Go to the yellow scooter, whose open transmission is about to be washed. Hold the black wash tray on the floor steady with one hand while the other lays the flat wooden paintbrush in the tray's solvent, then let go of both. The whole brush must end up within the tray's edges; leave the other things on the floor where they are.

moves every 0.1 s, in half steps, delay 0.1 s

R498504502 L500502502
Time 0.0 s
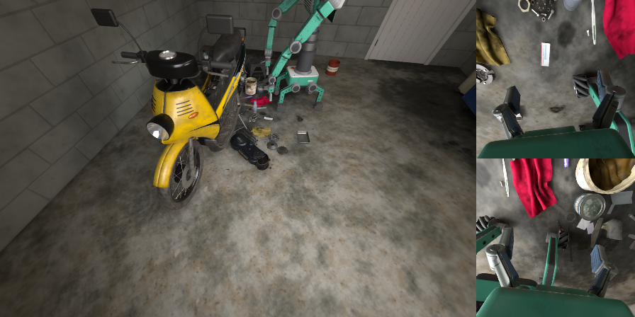C552 R573773789500600500498500600116e591646827 L574794689500600500498500600116e614665690

R498504500 B497504503
B490515509
B481527516
L502504496 B476535519
B476533517
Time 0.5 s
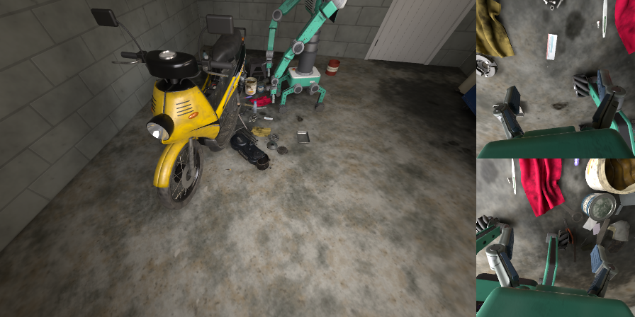C552 R577775780501600499495501600116e593645818 L582795680501600499495501600116e620665682

B481526515
B491512509
B499502512
B502498523
B502500538
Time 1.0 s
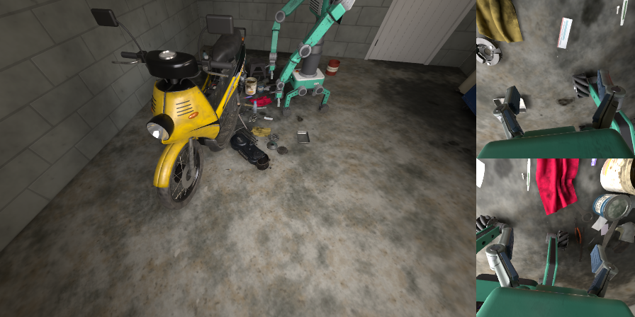C552 R582774765500600500489500599116e596645803 L592795666500600500489500599116e632665669

B503502552
B504504563
B504503571
B504503575
B505502576
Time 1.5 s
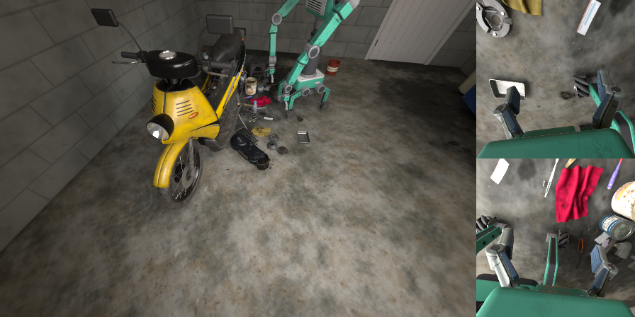C552 R579774744500600500470500595116e586645786 L608795649500600500470500595116e644665661

B505502573
B504501566
B503501556
B502501543
B502501529
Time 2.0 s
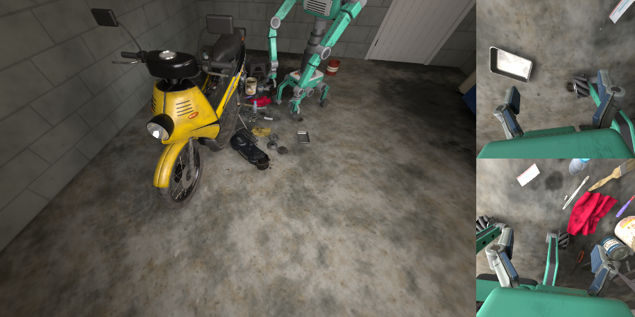C552 R580774719500600500449500586116e577645761 L630795633500600500448500586116e664665653

B501500514
B502498511
B503495521
B506491537
B508487551
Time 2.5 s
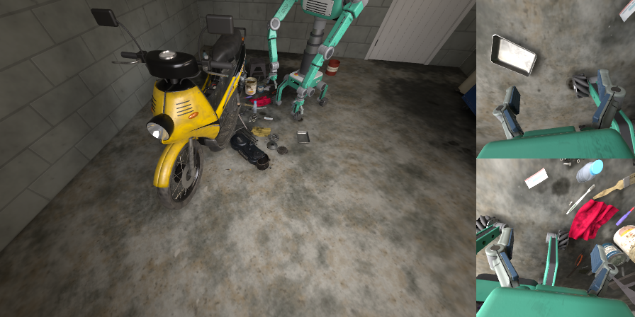C552 R580774712500600500442500582116e574645753 L637795630500600500442500582116e670665652

B511485563
B512483571
B512483575
B512483575
B512484571
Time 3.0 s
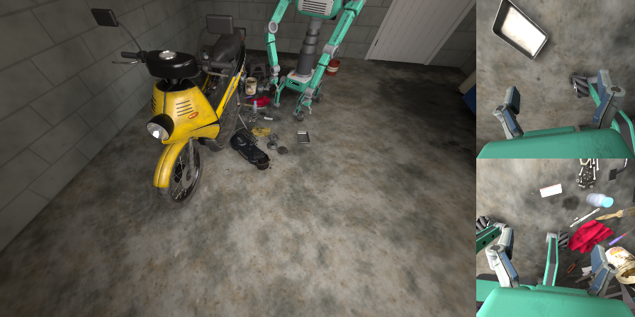C552 R580774693500600500425500566116e566645733 L655795627500600500425500566116e681665656

B511485563
B508488551
B506491537
B503495521
hold
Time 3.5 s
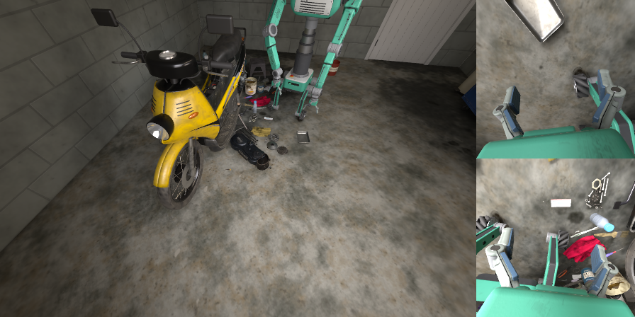C552 R584774679500600500413500550116e562645712 L670795628500600500413500550116e691665662

hold
hold
R487500523498514504460 L498490502498500502460 B500500500
R473502545497528508460 L496484502498500502460
R464504556495536510460 L492478501496500502460
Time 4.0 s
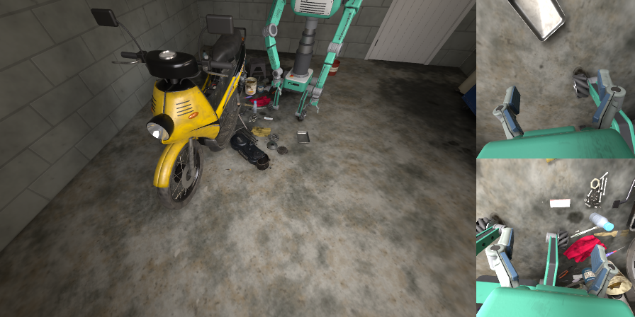C552 R582774681498600499417499555116e561644712 L670794628499600499413500550116e690664660

R464506556495536512500 L494480503
R464506556495536512500 L494480503498500502500
R466504557497536512460 L496482502498500502460
R466504557497538512460 L496482502496500502460
R466506557495538510472 L494480501496500502467
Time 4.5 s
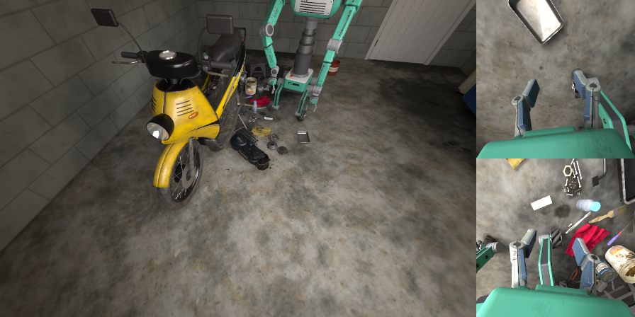C552 R573776695488599498439494579059e554644715 L668790628498600496413500550052e684656652

R464506556495536510500 L494480503496500502500
R464504556495536512500 L494480501
R466504557495536512500e473518541 L494482501498500502500
R466506557495536512500e473518543 L494482501498500502500
R466506555495536510500e477516542 L494482503496500504500
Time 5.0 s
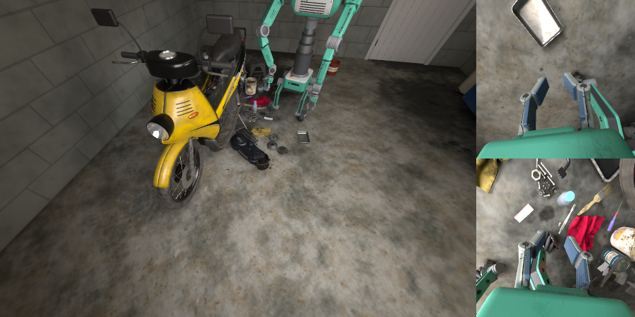C552 R564778709478597499468494595035e546647724 L666786628496600494413500550029e679650649

R466506557497536510500e480516538 L494484501
R464504554497536512500 L494482501496500502500
R466506557495536512500 L492482501496500502500
R466504555495536512500 L494482501
R465506559495534512500 L494484499498500502500
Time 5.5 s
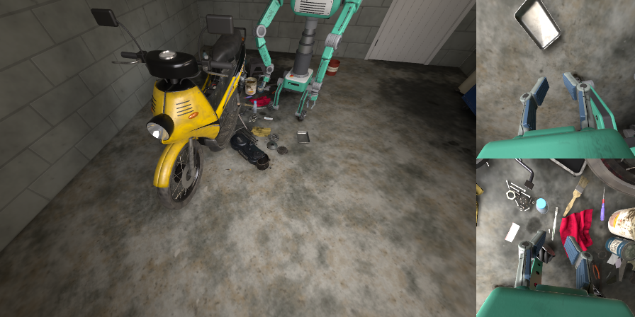C552 R555780723469595504500496600035e541651734 L665782629494599490413500550029e676645646

R464504556495534512500 L494484501498500502500
R468504553495534510500 L494484503496500504500
R478502532497522506500 L496488502
hold
R502496500
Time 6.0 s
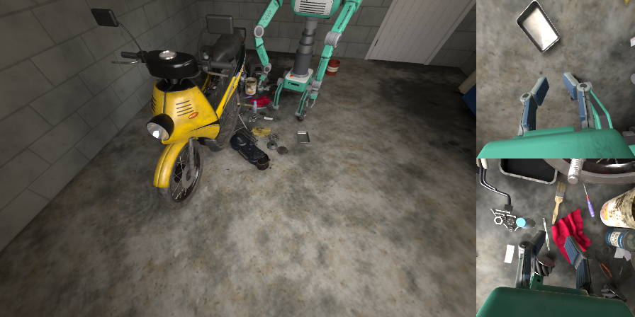C552 R547782735464593509525500597035e537653743 L663779629493599488413500550029e673642645

hold
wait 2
R500496500 L502496500
R500494500
hold
R502496500 L502496500
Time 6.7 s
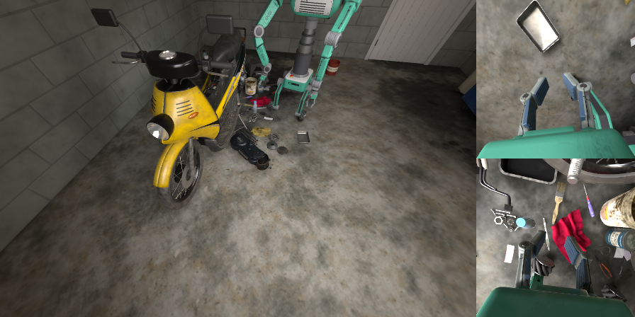C552 R547782735464593509525500597035e537653743 L663779629493599488413500550029e673641645

hold
hold
R502498500 L500500500
R502506500e502512502 L500508500e500512502
R500518500e500522502 L500518502e500522502
R500528500e500534502 L502530502e500534500
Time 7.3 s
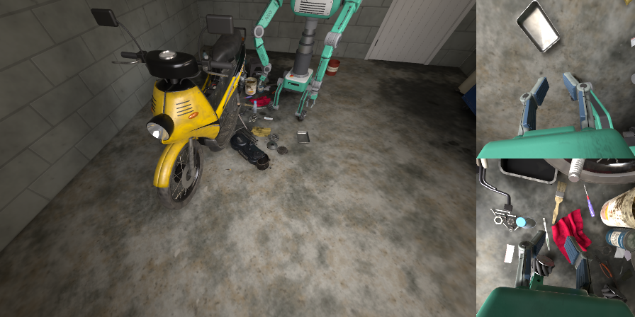C552 R548784735464593509525500597035e537655743 L663781629493599488413500550029e673644645

R500538500e502542500 L502538500e502542502
R500546500e508550499 L502548500e504552504
R500550500e508552499 L500550502e505556507
R502546500e506550499 L500548502500500500500e504554504
R502542502e502546500 L500542498e502548502
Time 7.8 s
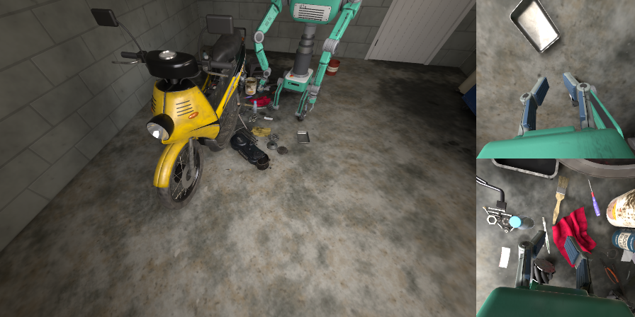C552 R547795735464593509525500597035e538665743 L663792629493599488413500550029e674653646

R500540502e502544500 L502540500e502546502
R500538502e502542500 L500538500e500542500
R500536500e500542498 L500536500e500542500
R500534500e498540498 L500536500e498540498
R500538500e500542500 L500538500e500544500
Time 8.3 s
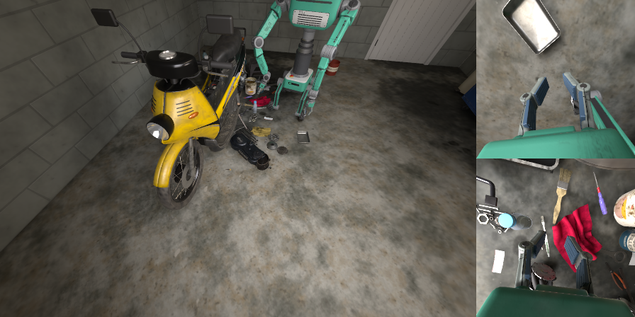C552 R548806735464593509525500597035e539676743 L663803629493599488413500550029e674665646

R500538500e500544500 L500540500e500544500
R502540500e502544500 L502540500e500546500
R500540500e502544498 L502542500e502546500
R502542500e502546498 L500542500e502546502
R500540500e500544500 L500540500e500544500
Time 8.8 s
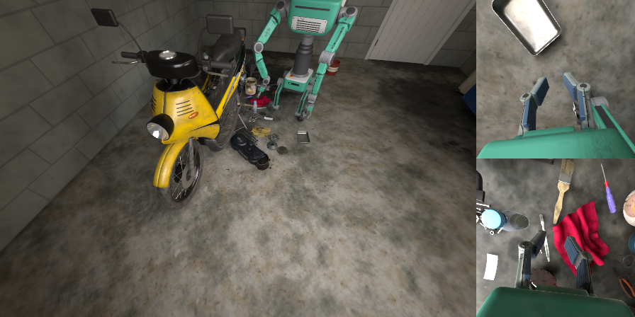C552 R548817735464593509525500597035e539687743 L663814629493599488413500550029e674676646

R500540500e500544500 L500540500e500544500
R500540502e500544500 L500540500e500544500
R500540500e500544500 L502542500e500546500
R500542500e502546500 L502542500e500548502
R500538500e500544500 L500540500e500544500
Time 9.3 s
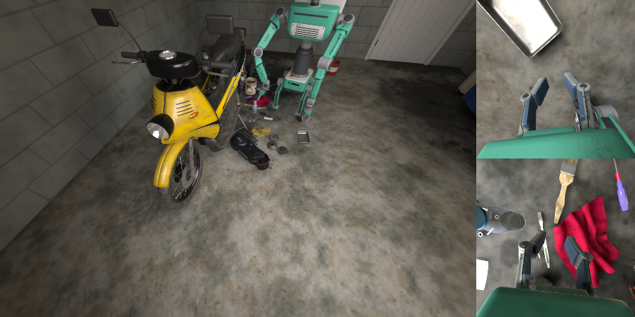C552 R548828735464593509525500597035e538698743 L663826629493599488413500550029e674687646

R502530500e494538499 L500532502e496536496
R500520500e490528499 L500520500e495524491
R500508500 L500508500
hold
hold
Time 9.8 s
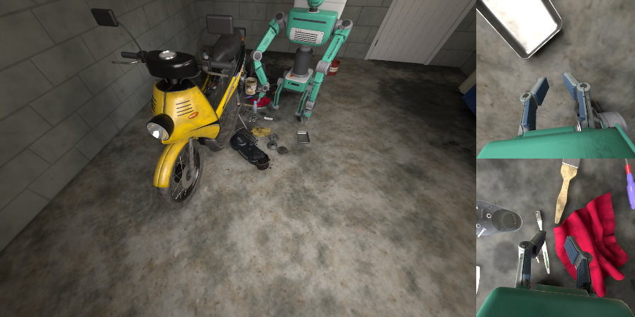C552 R547834735464593509525500597036e537706743 L663832629493599488413500550029e673694645

hold
hold
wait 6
R477514510500502498497
R454530517499504494500
R439538524499506494500
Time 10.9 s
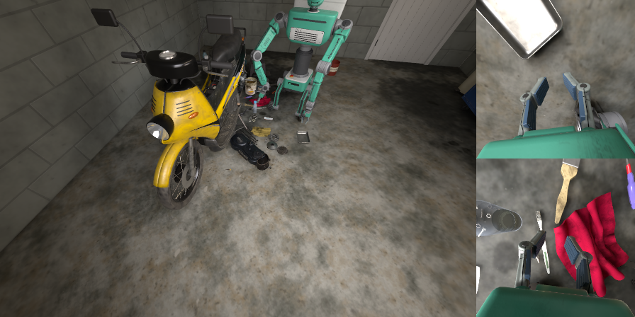C552 R545837736465593510526500597035e537707745 L663832629493599488413500550029e673694645

R443538522497504492500
R456538517497502494500
R468538513499502494500
R481536504499502494500
R486536502498500496500
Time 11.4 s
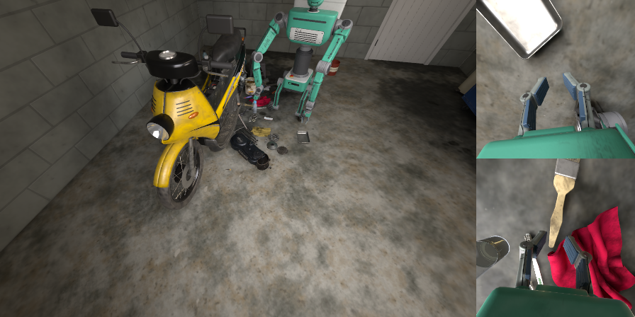C552 R533848740471595509529499596032e543713749 L663832629493599488413500550029e673694645

R490536503498500496500
R492534501498500496500
R494520499
R498510500498498500490
R500510500498498500490
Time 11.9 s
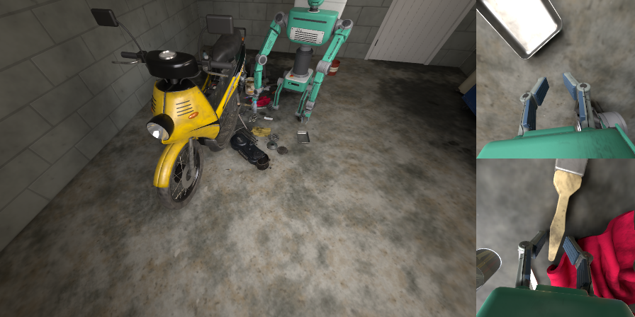C552 R531854740475596509530499596034e551719751 L663832629493599488413500550029e673694645

R500510502498498502490
hold
R499510506498500502471
hold
hold
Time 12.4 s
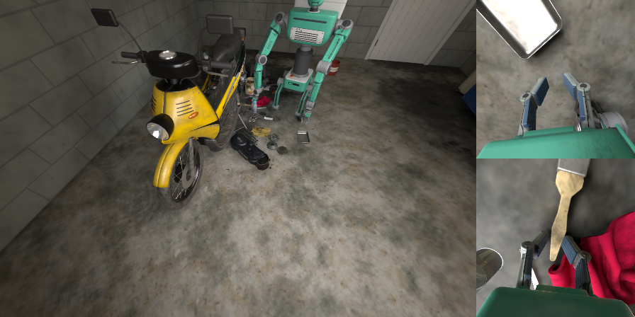C552 R531854740476597508529500596022e550719751 L663832629493599488413500550029e673694645

R503510508
hold
hold
R496494516502500502500
R494476519504500504500
R506456515503500508500
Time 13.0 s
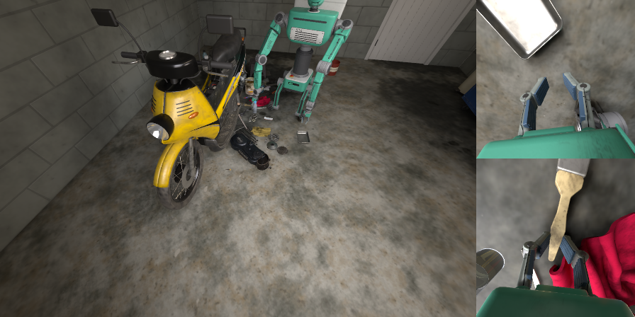C552 R530853741475596508529499596018e547717751 L663832629493599488413500550029e673694645

R528440497503500510500
R549440493503500510500
R559442492503500508500
R567446493503500508500e481478486
R563450493503500508500
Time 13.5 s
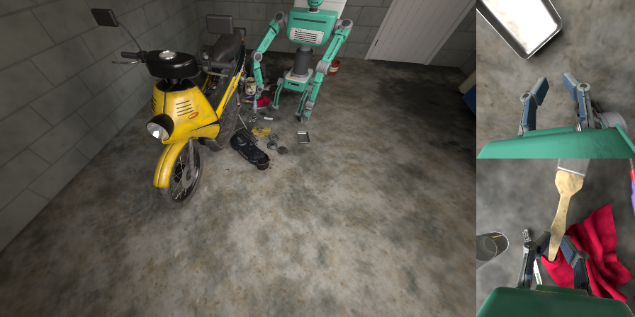C552 R538842741468594510529500596018e538708747 L663832629493599488413500550029e673694645

R541468494
R516484498
hold
hold
hold
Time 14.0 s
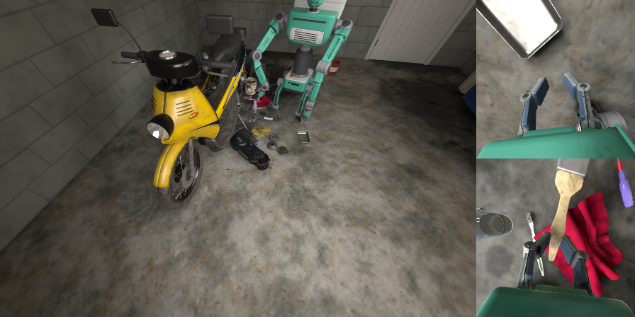C552 R547835740465593511529499596018e536706745 L663832629493599488413500550029e673694645

B499507501
B498520502
B497535503
R502492498 B496548505
B495558506
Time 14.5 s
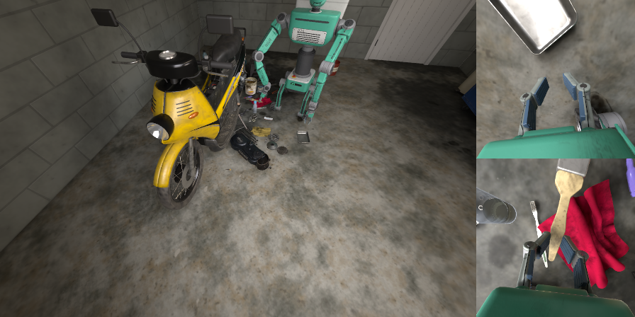C552 R555836735465593511528500596018e542706742 L672832625494599487413501549029e680694642

B495563506
B495564506
B494561506
B495555506
B496546505
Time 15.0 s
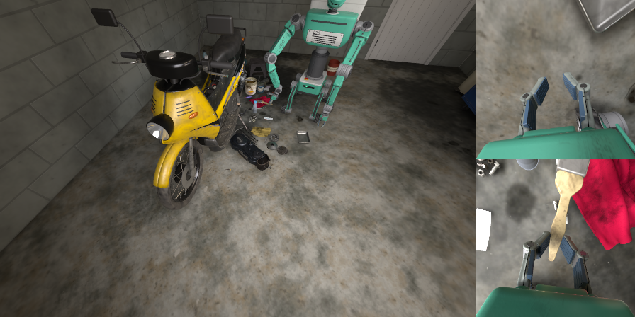C552 R585835720464593510526499597018e571706726 L704832612493599488412500548029e711694629

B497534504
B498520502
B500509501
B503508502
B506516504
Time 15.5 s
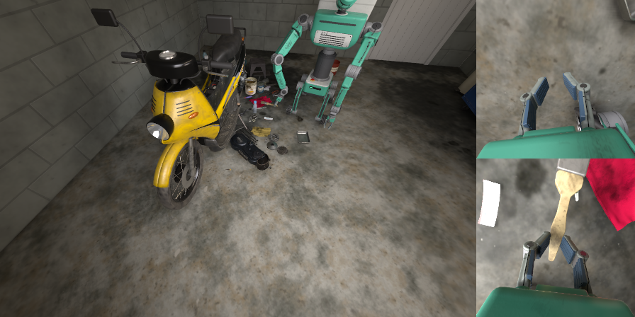C552 R596835713464593510525499597018e585706719 L717832607493599488412500547029e726694623

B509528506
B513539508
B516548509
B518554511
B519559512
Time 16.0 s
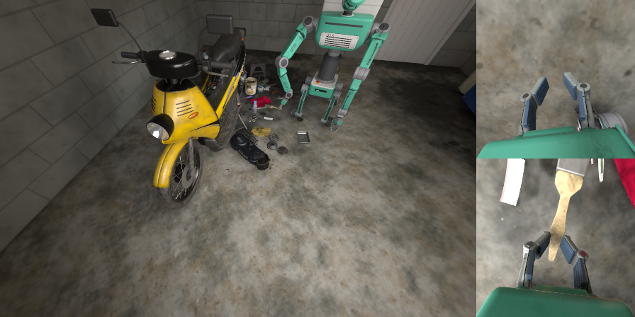C552 R609836697465593509522499597018e596706704 L733832594494599487410500544029e740694612

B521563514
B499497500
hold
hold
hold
